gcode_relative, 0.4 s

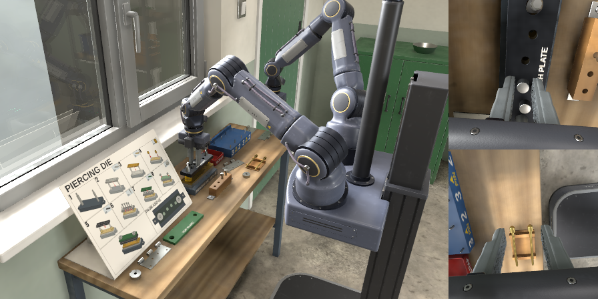R 401 -339 172, 0 0 -100, -100 1 0, 40. L 566 13 99, 0 0 -100, -100 1 0, 19. Base. Camera -135 1178 862, 39 -79 -46, -89 -45 1

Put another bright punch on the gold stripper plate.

T2 G91 G1 X-0.3 Y-0.5 Z2.2 A0.0 B0.0 C0.0 S30.1
